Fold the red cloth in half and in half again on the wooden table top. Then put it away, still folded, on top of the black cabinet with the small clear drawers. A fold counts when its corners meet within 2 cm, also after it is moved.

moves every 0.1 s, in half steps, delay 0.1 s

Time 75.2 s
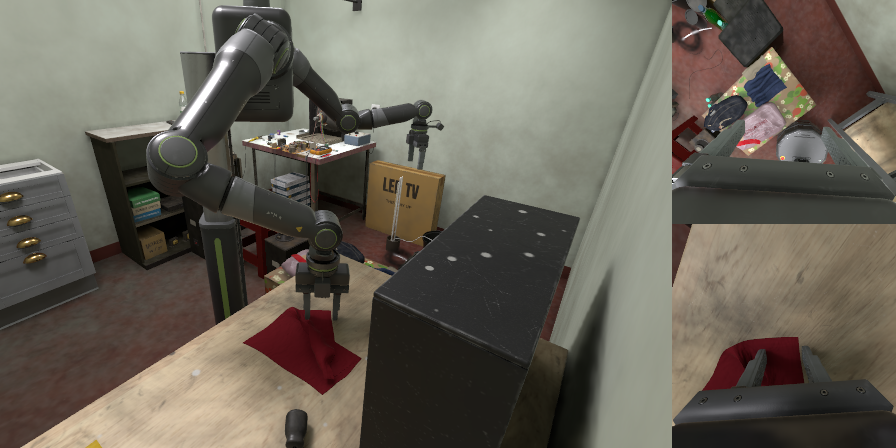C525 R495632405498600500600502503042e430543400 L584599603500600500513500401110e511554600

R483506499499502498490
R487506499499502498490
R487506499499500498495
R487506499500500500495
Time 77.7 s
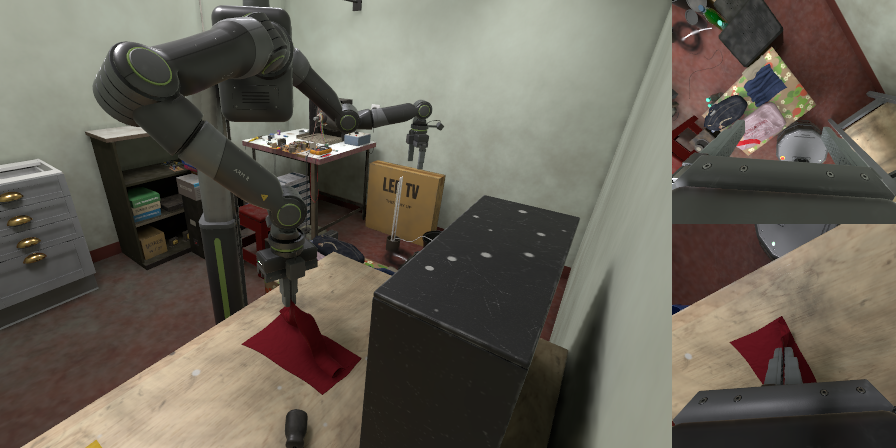C525 R479617399499600500584500554002e428511387 L584599603500600500513500401110e511554601

hold
hold
R496500500
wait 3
R485508491500486500500
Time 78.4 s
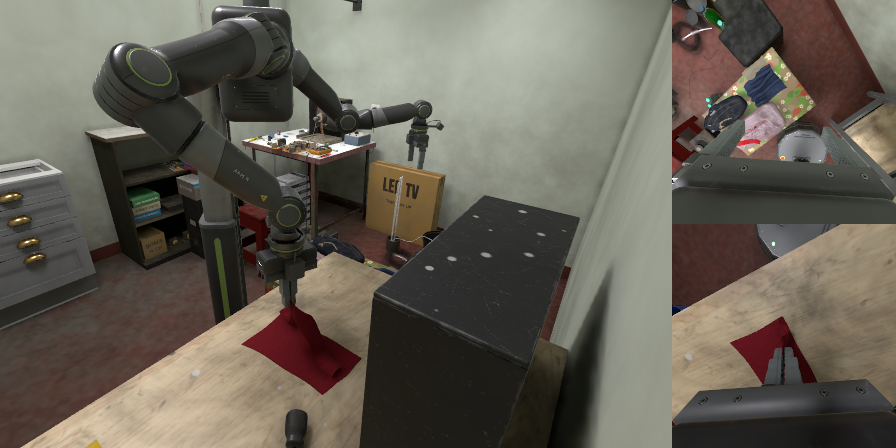C525 R479618398499600500584500554002e428511388 L584599603500600500513500401110e511554601

R469516482500472500500
R464518480499468498500
R465518479499470498500
R469524482500472500500
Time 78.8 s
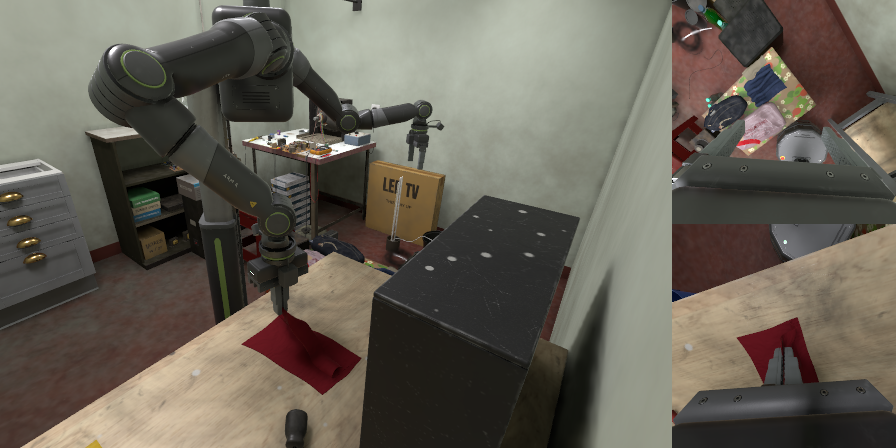C525 R473621395500600500572500569002e423512389 L584599603500600500513500401110e511554601

R473530484500476500500
R477536486500478500500
R481536489500482500500
R488522496500490500500
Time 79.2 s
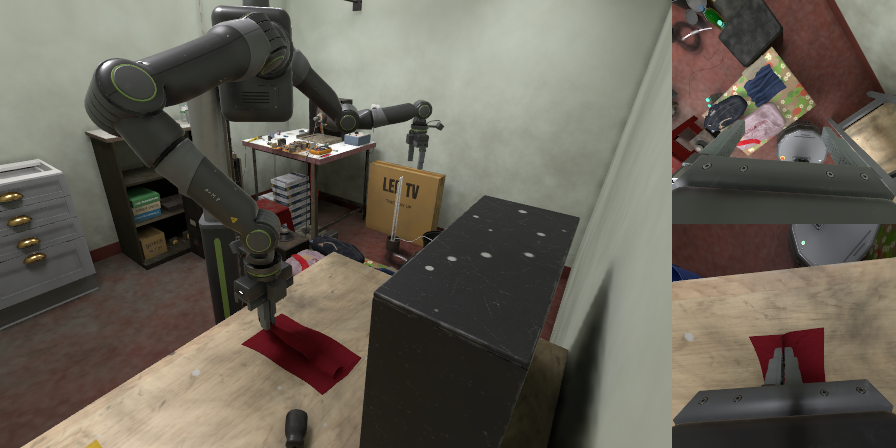C525 R468629391500600500559500581002e419520394 L584599603500600500513500401110e511554601

hold
R498498501
hold
hold
hold
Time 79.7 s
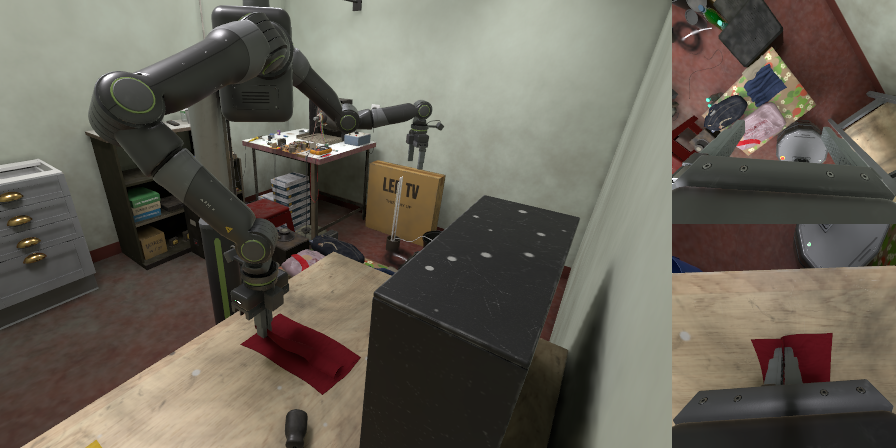C525 R467631390500600500556500583002e418521394 L584599603500600500513500401110e511554601

R497498499500498500540
R495498496500498500540
R494498494499500498540
R491498494499500498540
R490498492500500500540
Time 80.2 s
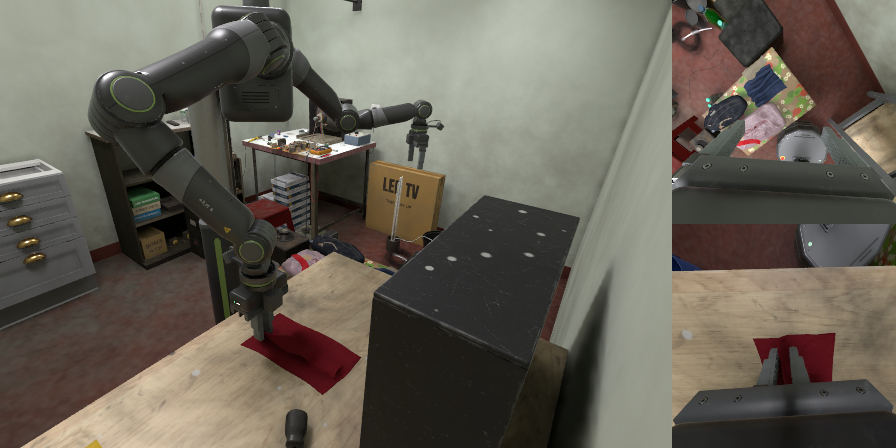C525 R466631389500600500556500583030e418520394 L584599603500600500513500401110e511554601

R492494491500498500540
R492476491500488500533
R494460494500476500500
R504460500500468500500
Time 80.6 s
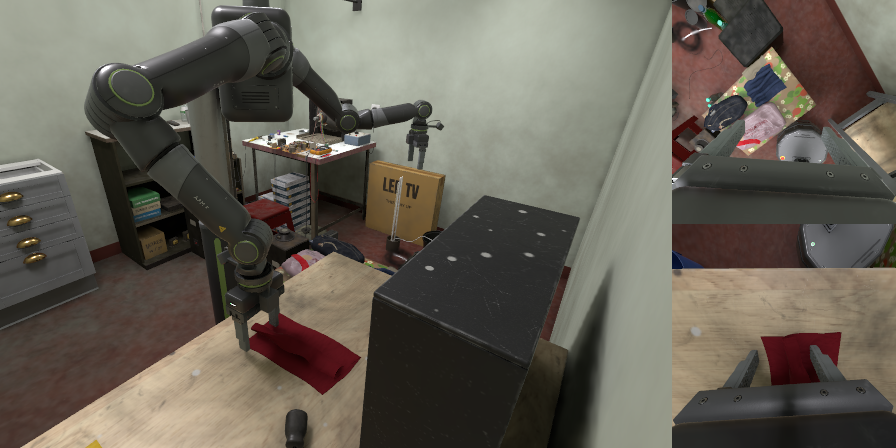C525 R465628387500600500553500585080e419516392 L584599603500600500513500401110e511554601

R511470502500464500500
R514478503500464500500
R517482504500464500500
R519488504500462500500
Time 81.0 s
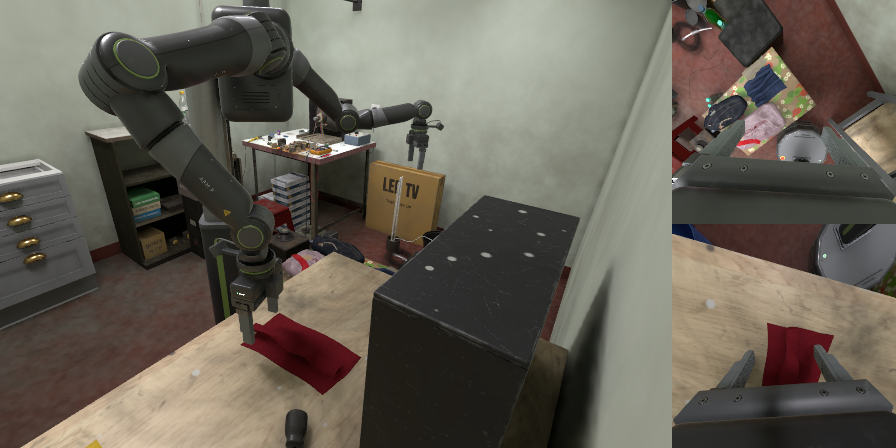C525 R467622387500600500529500596084e424508388 L584599603500600500513500401110e511554601

R520496506500462500500
R522500508499464498500
R523502507499464498500
R522502505500464500500
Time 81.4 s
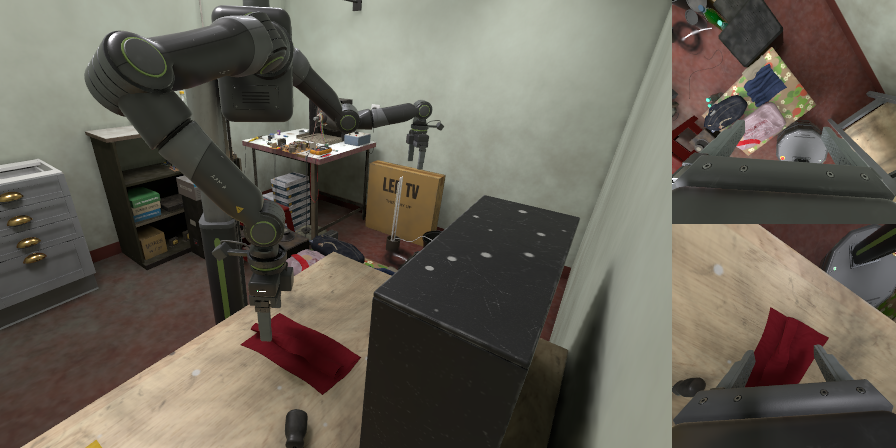C525 R473621388500600500497500600084e427509388 L584599603500600500513500401110e511554601

R522502505500464500500
R522502505500464500500
R522502505500464500500
R523502507500464500500
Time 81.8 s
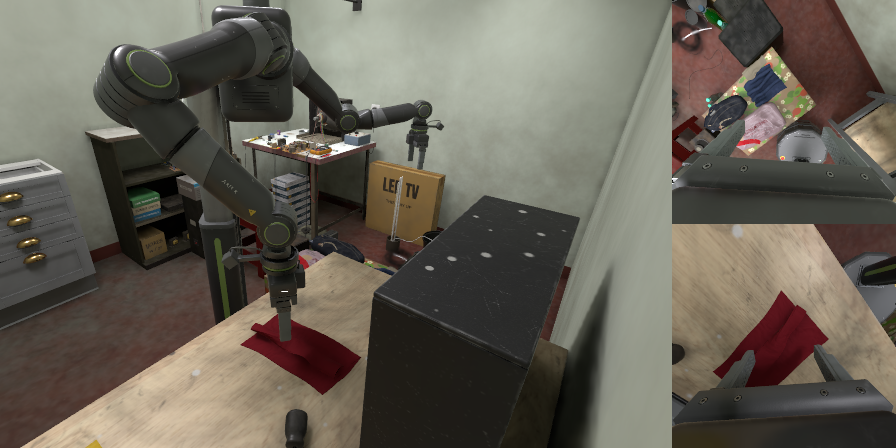C525 R478622389500600500469500595084e428513388 L584599603500600500513500401110e511554601

R523502507500464500500
R522502505500464500500
R522502505499462498500
R522502508499462498500
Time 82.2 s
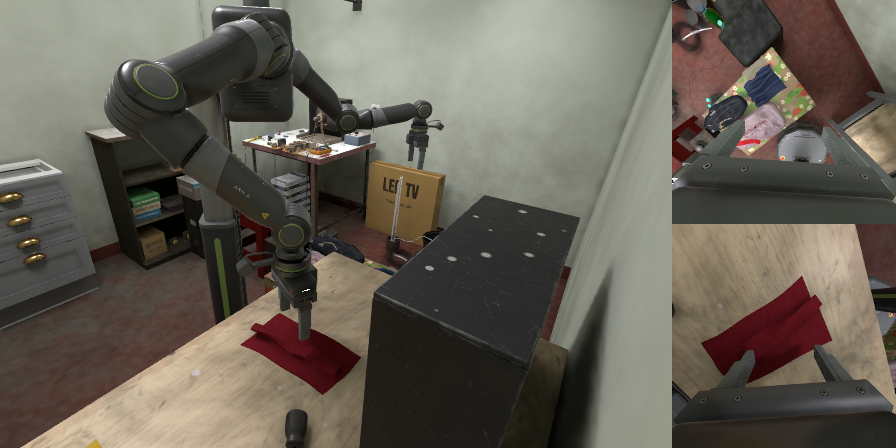C525 R484622389499600500443500582084e430518388 L584599603500600500513500401110e511554601

R523502507500464500500
R522502505500464500500
R519506504500466500500
R514518503500476500500
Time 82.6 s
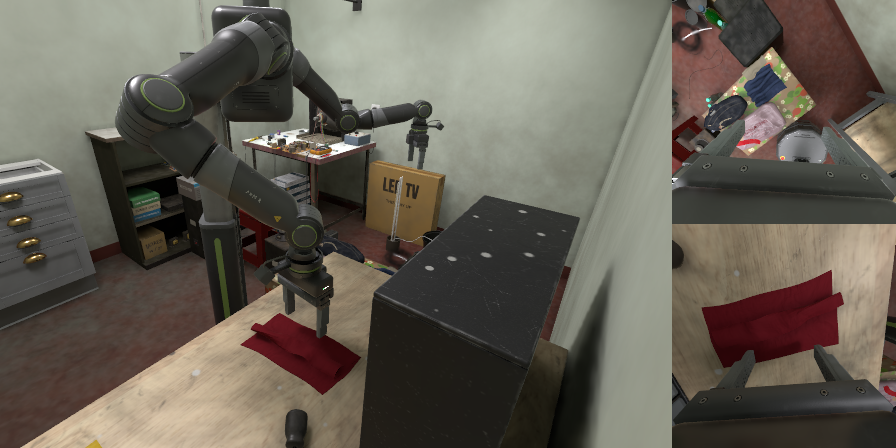C525 R489623390500600500422500563084e432523389 L584599603500600500513500401110e511554601

R504530500500488500500
R492532491
R483526480
R475514468499500498500
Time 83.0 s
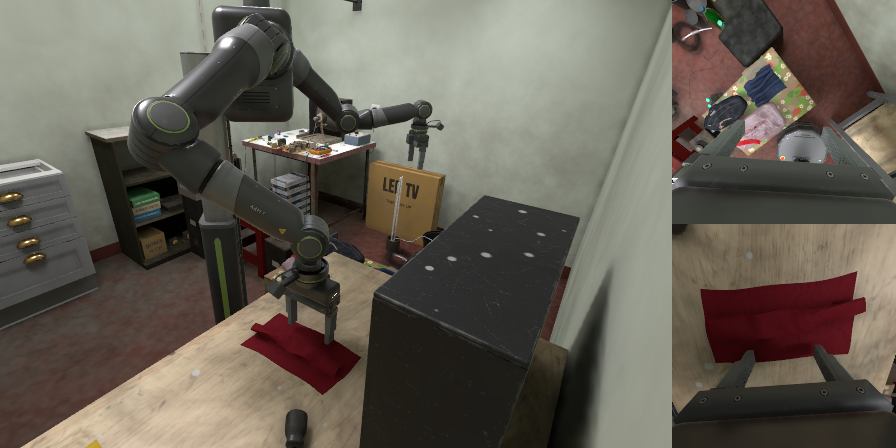C525 R490630389499600500417499556084e431531393 L584599603500600500513500401110e511554601

R470502457
R465498453
R465498453500500500500
R466494455
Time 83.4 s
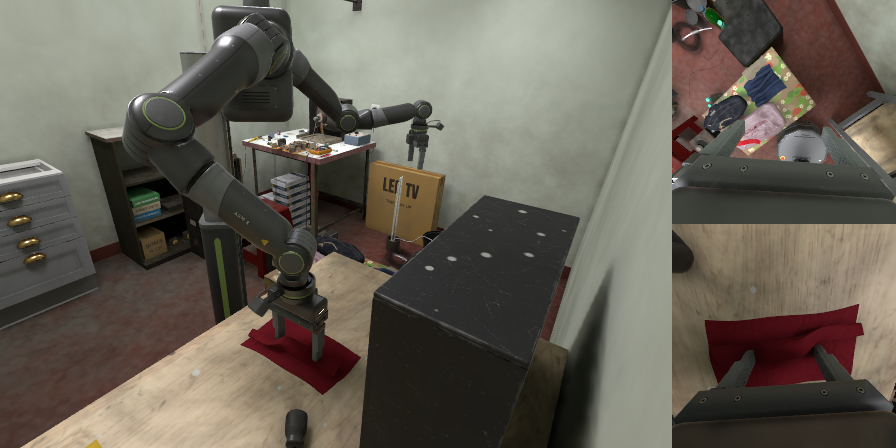C525 R484631381500600500417500556084e430527392 L584599603500600500513500401110e511554601

R471486459
R481468470
R498452482
R541458493
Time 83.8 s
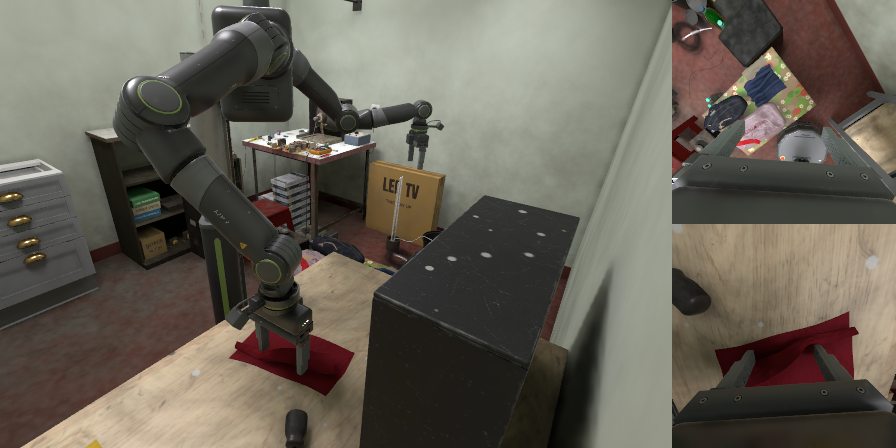C525 R479626371500600500417500556084e432516387 L584599603500600500513500401110e511554601

R583474499
R603484501
R597486500
R558490501
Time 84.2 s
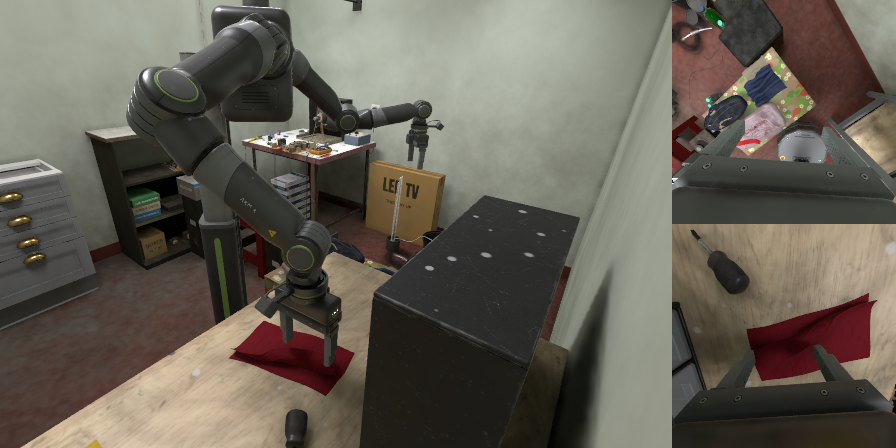C525 R497621370500600500417500556084e443522386 L584599603500600500513500401110e511554601

hold
hold
hold
hold
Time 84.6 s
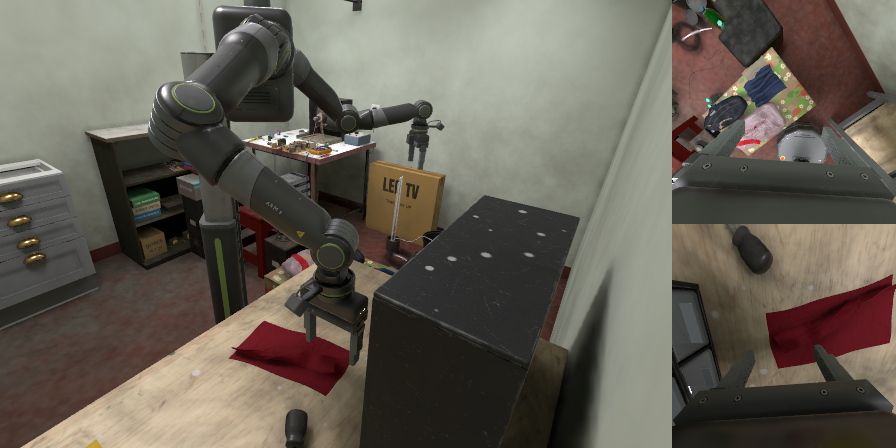C525 R501620370500600500417500556084e444523386 L584599603500600500513500401110e511554601

hold
R501498502
R501498502
hold
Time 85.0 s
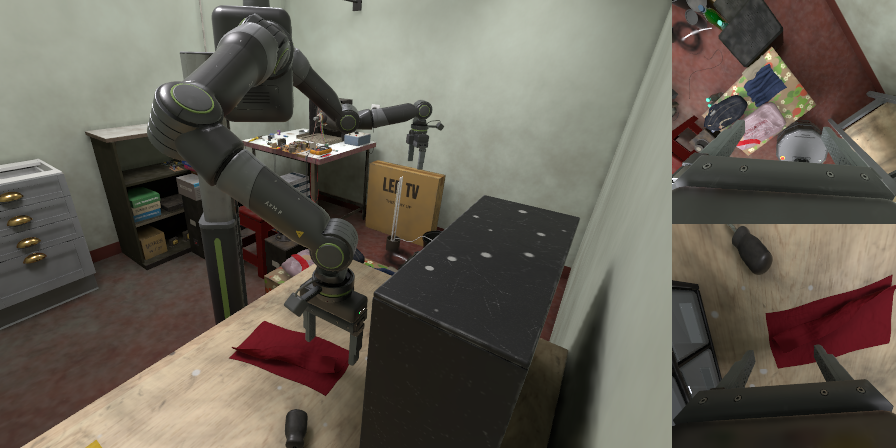C525 R502620370500600500417500556084e444523387 L584599603500600500513500401110e511554601

hold
R497498507500516500460
R499500510497530499460
R500500512497534499460
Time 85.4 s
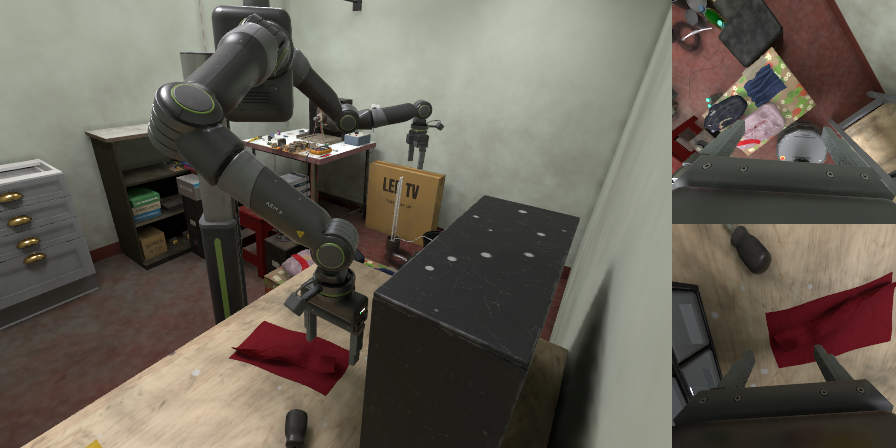C525 R502621371500600500420500560084e444523387 L584599603500600500513500401110e511554601

R500498512499536498500
R498498511499536498460
R497500509497536499460
R498500511497536499460
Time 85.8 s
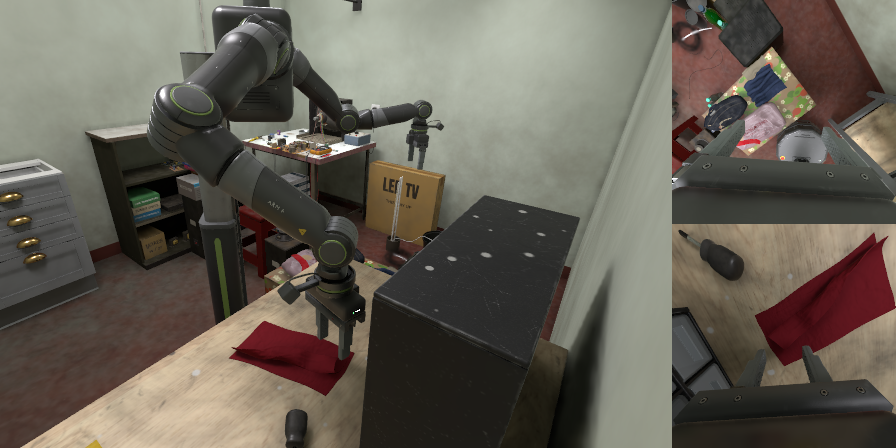C525 R502621373500600499439501579045e443524387 L584599603500600500513500401110e511554601

R499498513499534498460
R498498511499534498460
R498500511497536499464
R498500511497536499500
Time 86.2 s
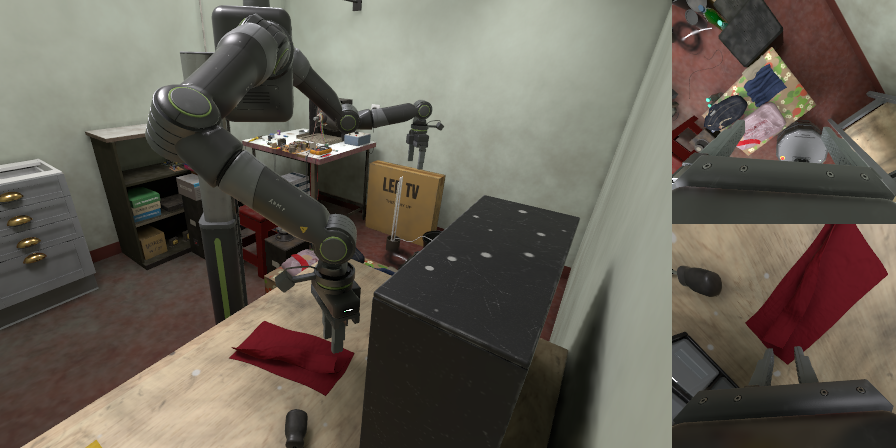C525 R502621375501600497463503593022e442524387 L584599603500600500513500401110e511554601

R498500511499536498500
R498498511500536500500
R499498513498536501500
R500500512497534499500
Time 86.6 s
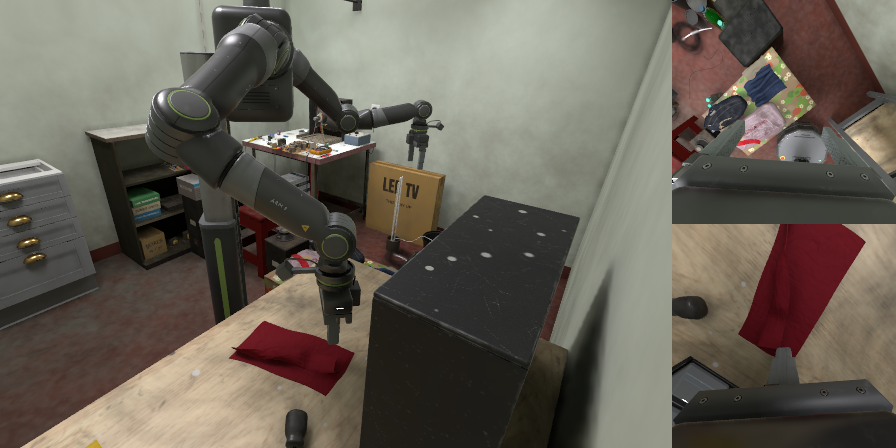C525 R502621377499600496493504600000e442526388 L584599603500600500513500401110e511554601

R499500510497534499500
R498498511499536498500
R498498511499534498500
R497498507499520498500
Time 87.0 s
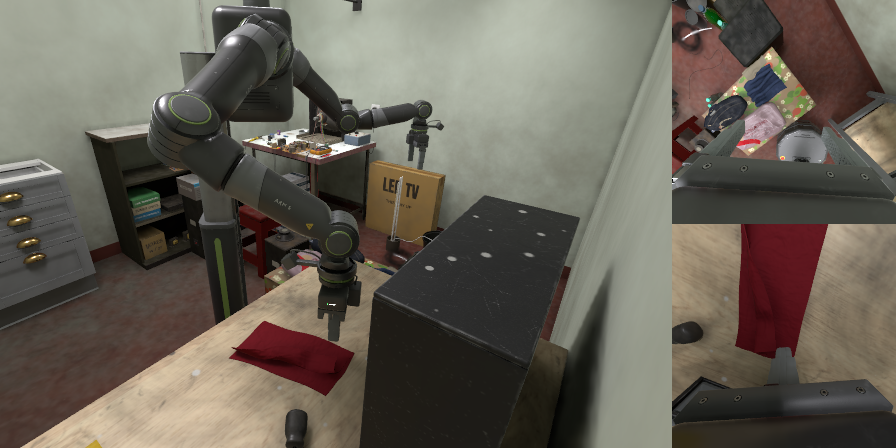C525 R503622379499600495520506598000e442527388 L584599603500600500513500401110e511554601

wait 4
R497498502
hold
hold
R497526499
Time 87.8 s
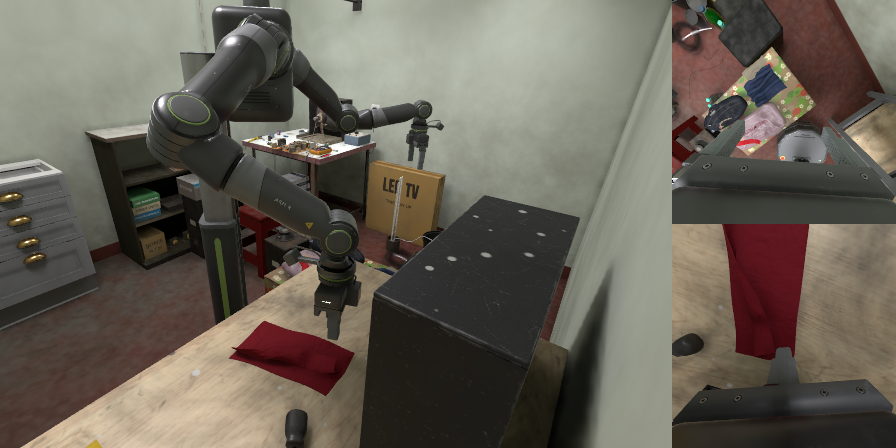C525 R503622380499600494526506596000e441527388 L584599603500600500513500401110e511554601

R497552499498500501500
R498550501
R498534501
R497516502500500500500
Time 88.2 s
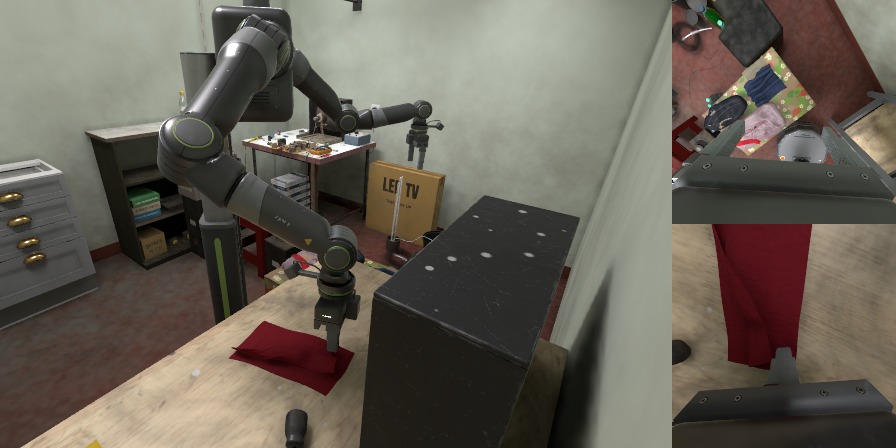C525 R503631379498600494526506596000e442539394 L584599603500600500513500401110e511554601

R497504502
hold
hold
hold
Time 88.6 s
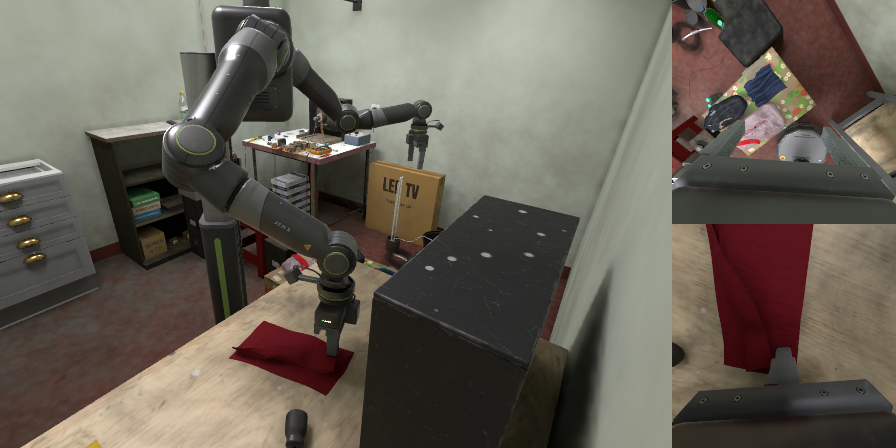C525 R502632380498600494526506596000e442539394 L584599603500600500513500401110e511554600

R496504493502502499540
R493502485502502499540
R490502478502500499540
R490502478503500501540
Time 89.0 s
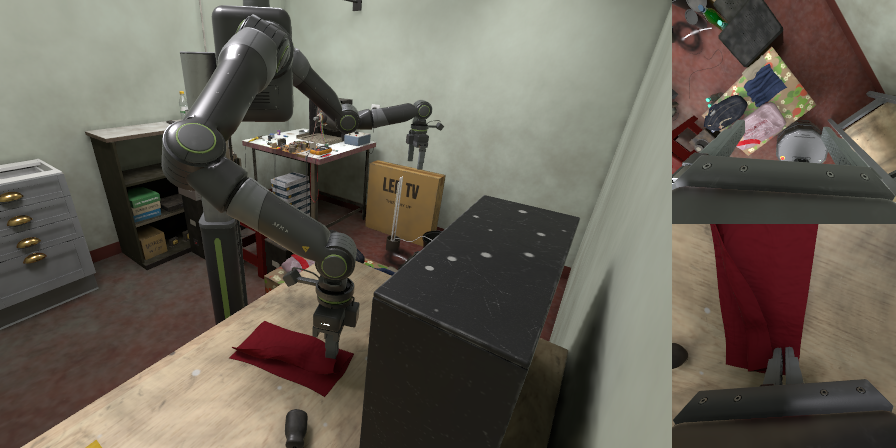C525 R502632377499600495526505596011e442538393 L584599603500600500513500401110e511554600

R491502479503500501540
R493502481500500500540
R493502481500500500539
R491502482
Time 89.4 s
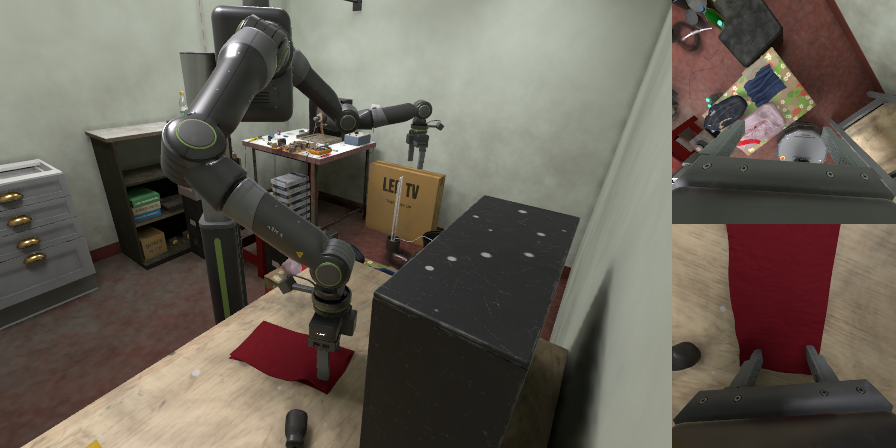C525 R500632372499600497526503597076e443536392 L584599603500600500513500401110e511554601

R493502485
R494502490
R496502493497500499497
R495502496
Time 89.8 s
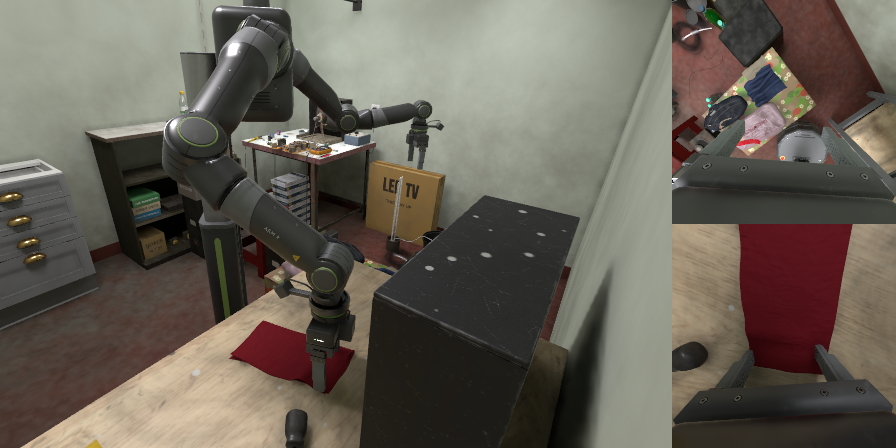C525 R500632370499600498526502597087e443535392 L584599603500600500513500401110e511554601

R496502498497500502509
R496502498
hold
hold
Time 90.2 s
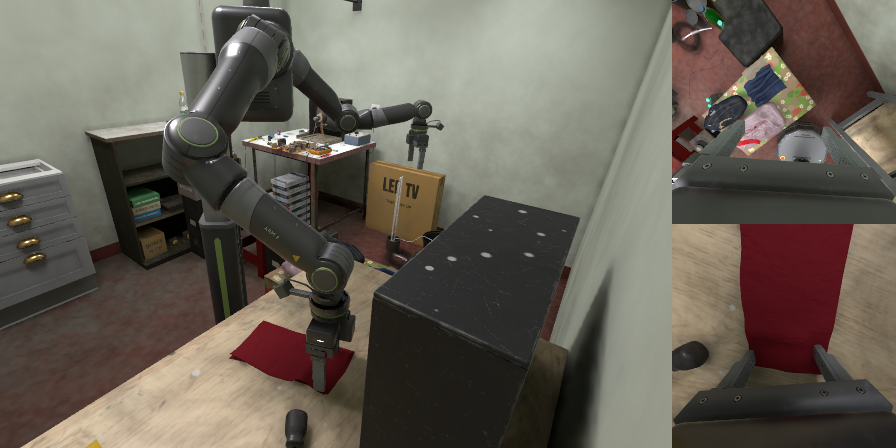C525 R500632370499600498526503597084e443536392 L584599603500600500513500401110e511554600

hold
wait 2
R496480498497490499500
R497458499498478501500
R499460503498470501500
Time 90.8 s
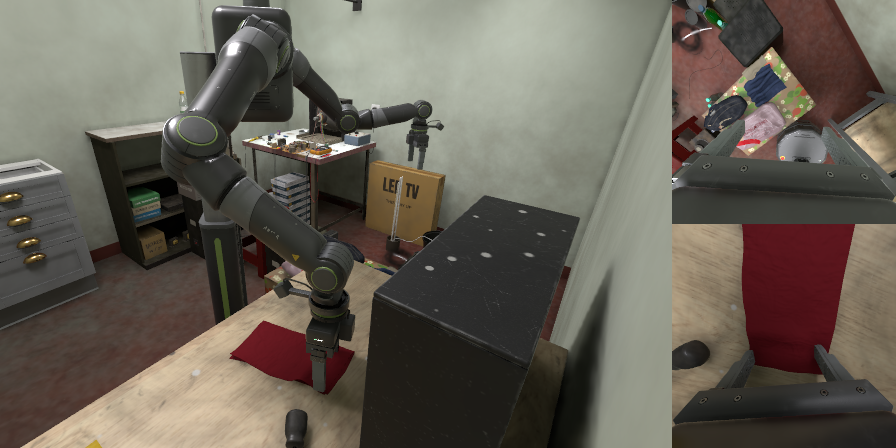C525 R500629369499600497520503598086e443531390 L584599603500600500513500401110e511554601

R498474504500468500500
R499484503500466500500
R501490502500466500500
R501494502501466502500
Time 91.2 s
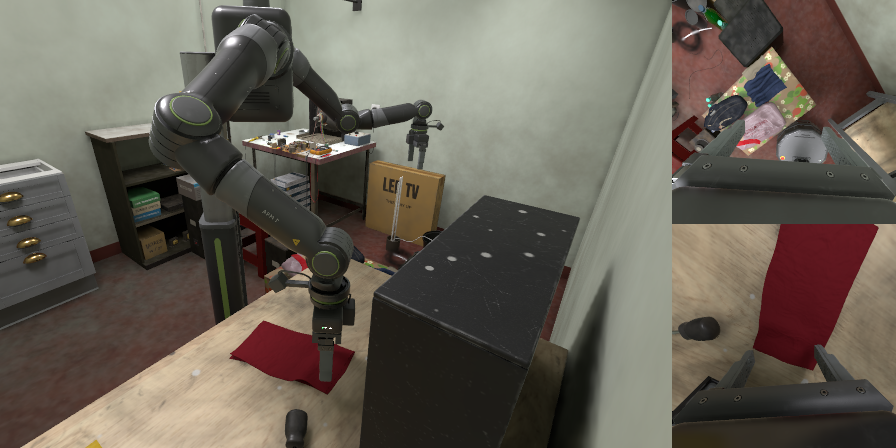C525 R500624369499600497495503600086e443527388 L584599603500600500513500401110e511554601

R499494503501466502500
R499494503500466500500
R499494503500464500500
R502494503502466499500
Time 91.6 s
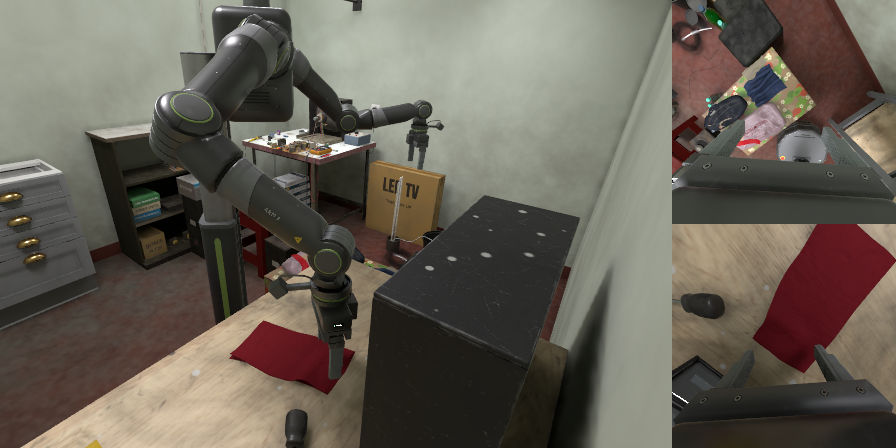C525 R501623370499600497469503595086e443526388 L584599603500600500513500401110e511554601

R502494503502466499500
R499494503500466500500
R499494503500466500500
R499494503500466500500
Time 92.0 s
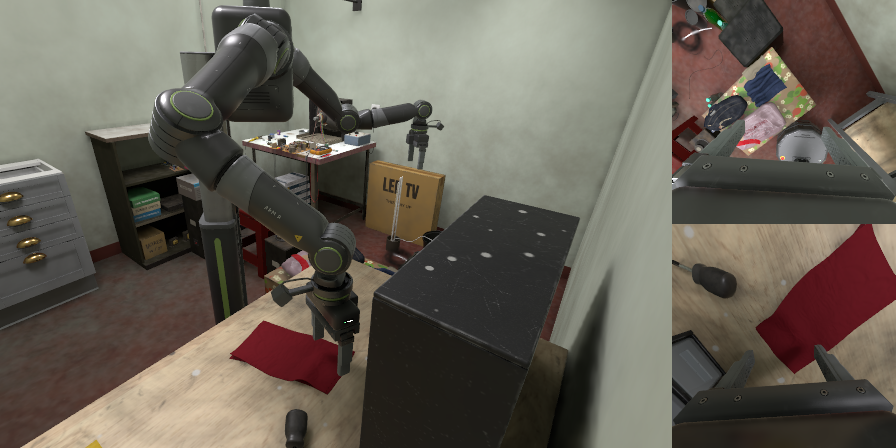C525 R501623370500600498445502584086e443525387 L584599603500600500513500401110e511554601

R499494503501466502500
R501494502501466502500
R502494503500466500500
R500494504500466500500
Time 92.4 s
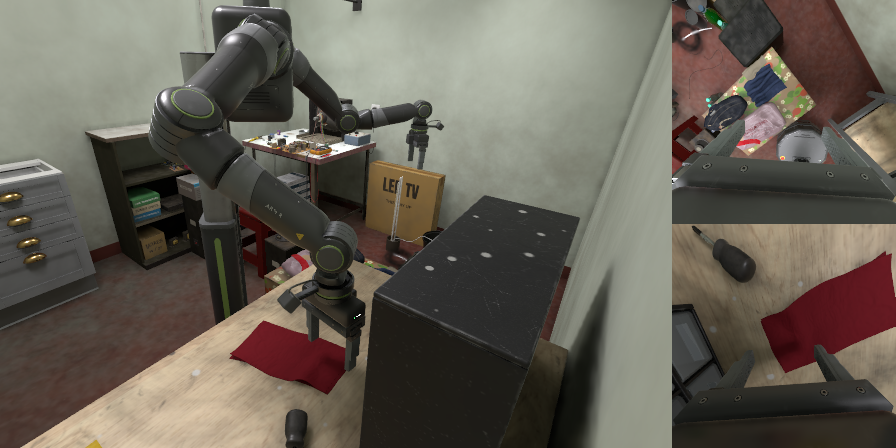C525 R502622370500600499425501566086e444525387 L584599603500600500513500401110e511554601

R499494503500466500500
R499494503500466500500
R499494503500468500500
R498496501500480500500
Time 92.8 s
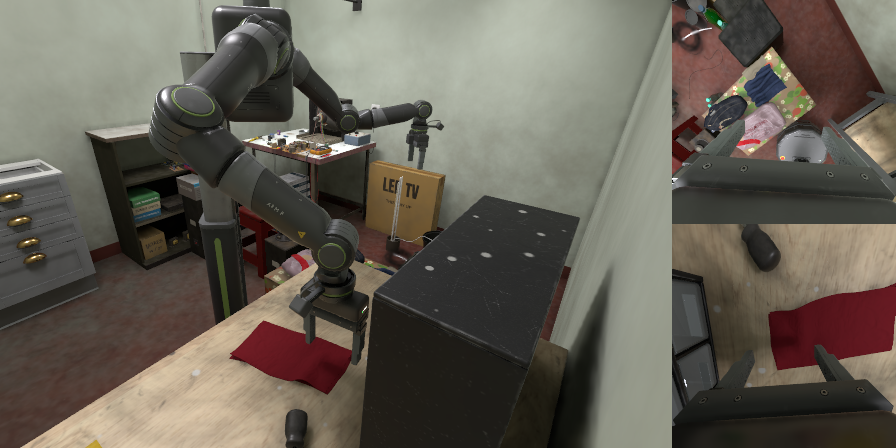C525 R502621370500600499410501544086e444524387 L584599603500600500513500401110e511554601

hold
hold
R503520501504506502464
R506542501505508504500
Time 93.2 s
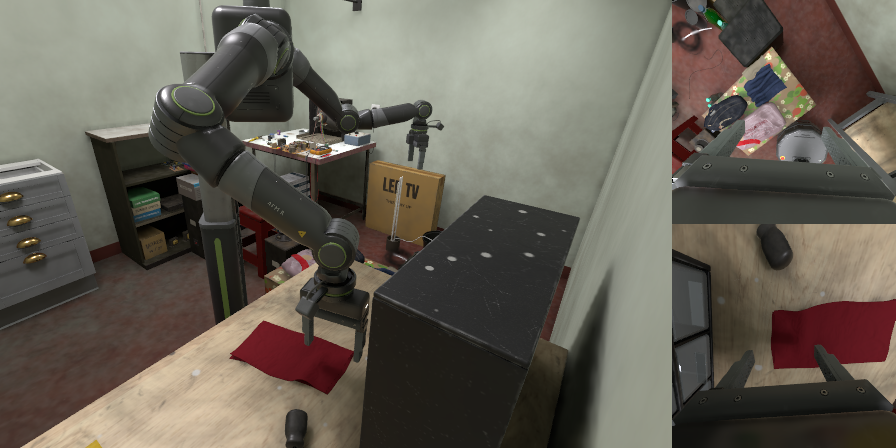C525 R502621370500600499408500539086e445527388 L584599603500600500513500401110e511554601

R502544503504506502500
R499536503501504502500
R499528503
R499520503
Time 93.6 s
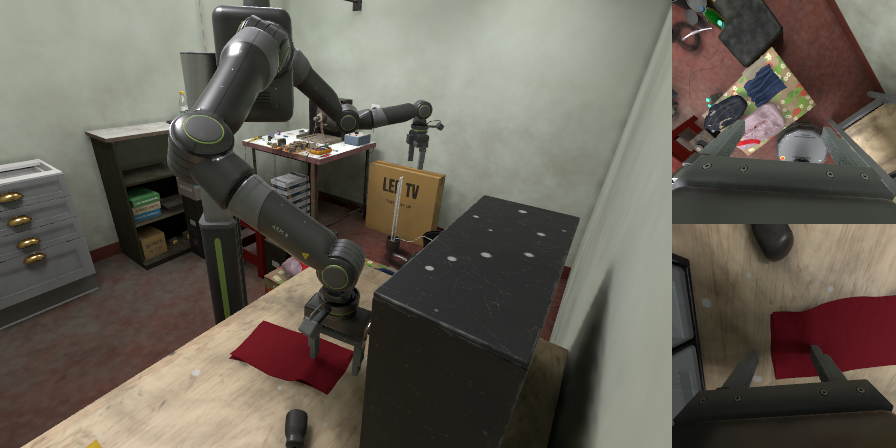C525 R504631370498600502410497543060e447537392 L584599603500600500513500401110e511554601

R497510502
hold
hold
hold
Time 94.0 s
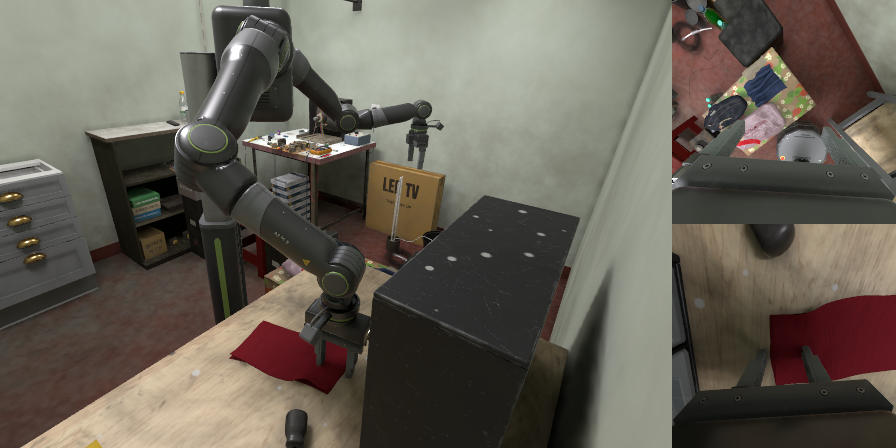C525 R504632370497600502410497543049e447538393 L584599603500600500513500401110e511554601

hold
R492504503500500500460
R487504506500500500460
R482504509500502500460
R479504511
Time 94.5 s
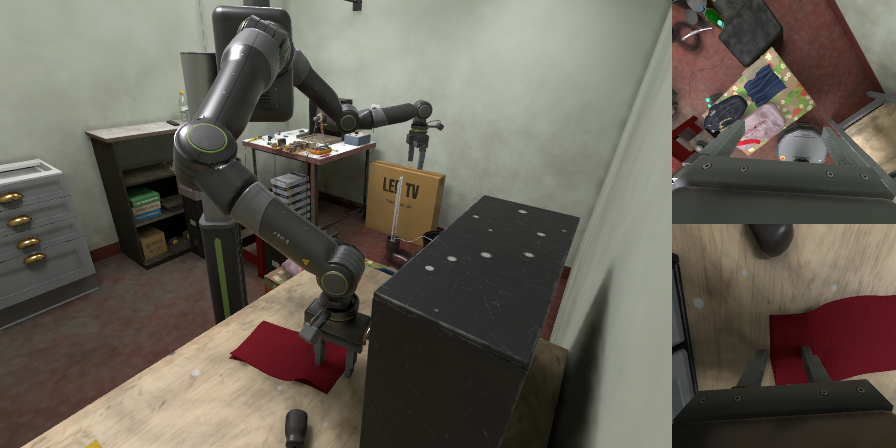C525 R502632371497600501410497543040e446538392 L584599603500600500513500401110e511554601

R479504511502500499490
R482504509501500497490
R481504507499500498490
R481504507500500500490
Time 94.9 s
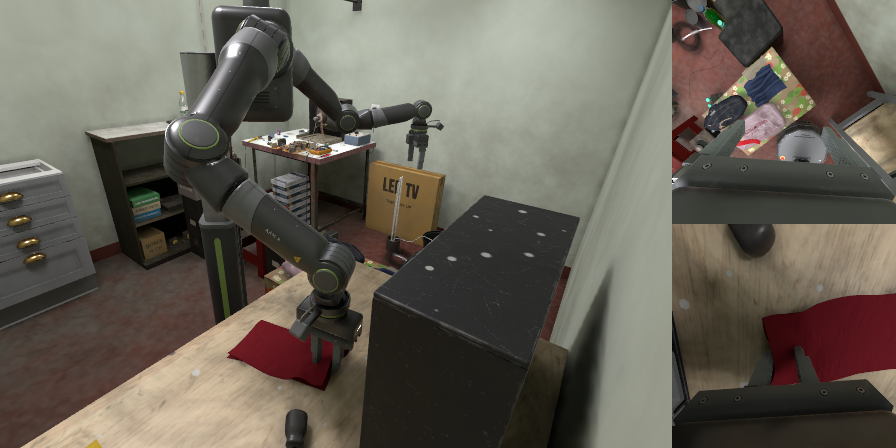C525 R499632373497600502410497543026e443536392 L584599603500600500513500401110e511554601

R487504506500500500490
R497504502499500498492
R497504502500502500491
R497504502500500500492
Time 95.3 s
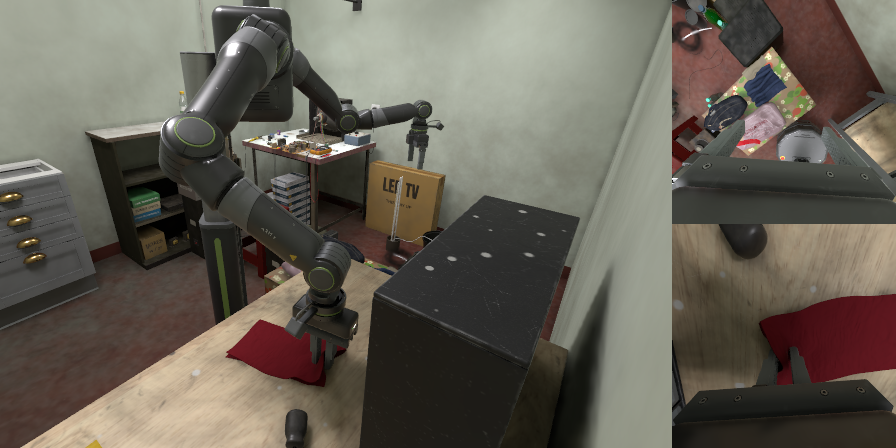C525 R498632373497600501410497543007e442536392 L584599603500600500513500401110e511554600

R497506502500500500495
hold
hold
hold
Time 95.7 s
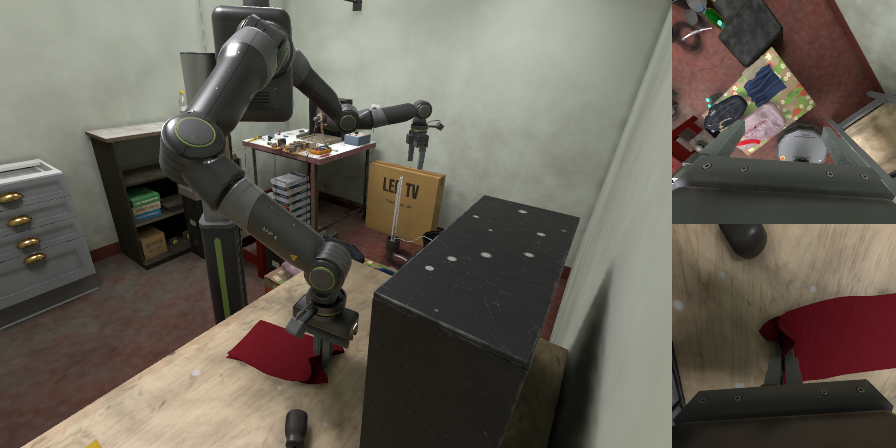C525 R498632373497600501410497543003e442536392 L584599603500600500513500401110e511554600

hold
hold
R484480505501500497500
R472454508
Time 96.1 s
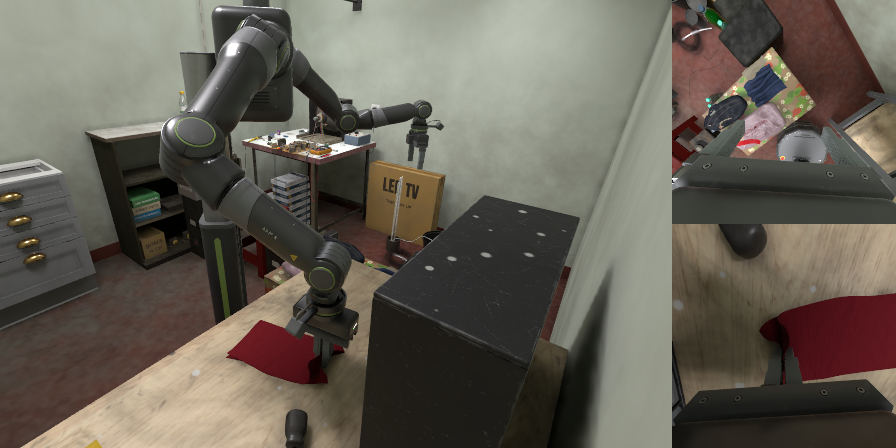C525 R497632374497600502410497543003e442536392 L584599603500600500513500401110e511554600

R464442514498500497500
R455444519
R444452524501500497500
R441462523501500497500
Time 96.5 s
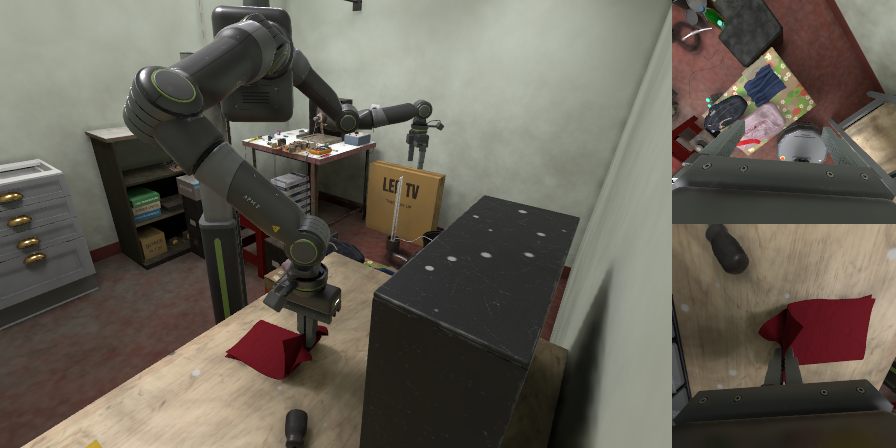C525 R487619377499600500410499543003e436513385 L584599603500600500513500401110e511554601

R462480515
R487494506
hold
hold
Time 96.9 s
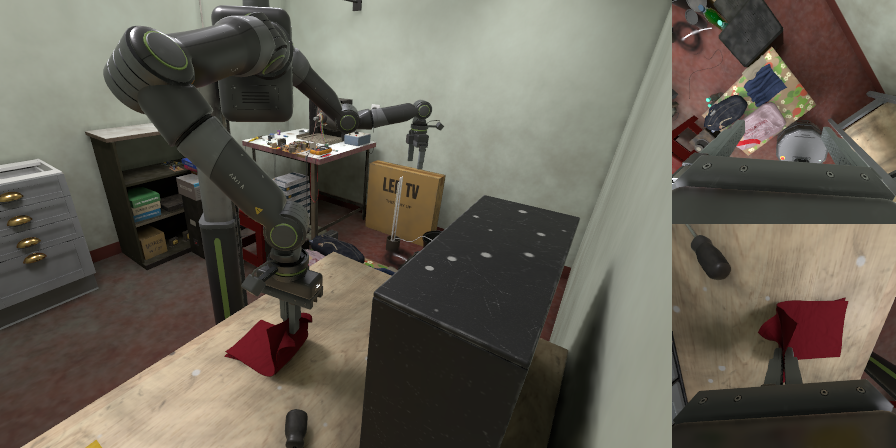C525 R483617379500600501410500543003e435506385 L584599603500600500513500401110e511554601

hold
hold
hold
hold
